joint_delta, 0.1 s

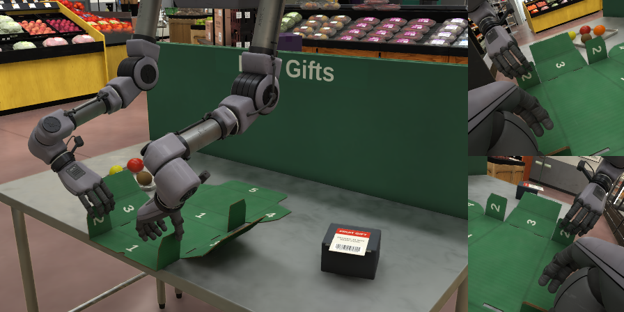R joints 14 -5 62 36 -94 -86, 360 -112 881, -33 5 -94, -2 100 6, 41, tips 15 18 125, 23 73 126, 5 73 126, -13 74 122, -34 74 109. L joints 9 -1 70 40 -93 -82, 346 143 880, -32 -8 -95, -9 99 -5, 38, tips 15 -20 124, 23 -73 125, 5 -74 125, -13 -74 122, -34 -76 109. Torso joints 697. Base. Camera 1047 1014 1423, -69 -65 -31, -68 73 -2

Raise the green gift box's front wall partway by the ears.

R504500479500514490492t500505500i500497500m500497500r500497500l501498500 L501500485499511491499t500500500i500502500m500502500r500502500l500502500 B500500500
